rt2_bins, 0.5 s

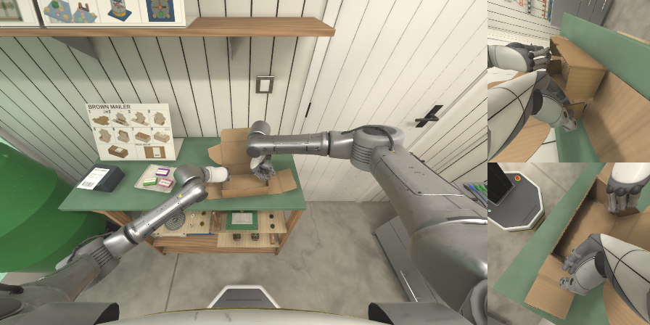R 605 -121 84, -1 -69 -72, -3 72 -69, 14, tips 16 35 134, 24 65 136, 7 66 135, -11 66 132. L 632 108 42, 65 5 -75, -7 100 0, 0, tips 18 -42 122, 20 -57 124, 7 -48 67, -11 -46 60. Base. Head 0 48. Camera 133 1 696, 67 0 -74, 0 -100 0

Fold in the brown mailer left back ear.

0 128 128 128 128 128 128 204 128 128 128 129 129 128 128 128 128 128 128 128 128 128 127 128 128 128 253 127 134 127 127 123 127 128 128 128 128 128 128 128 128 128 128 128
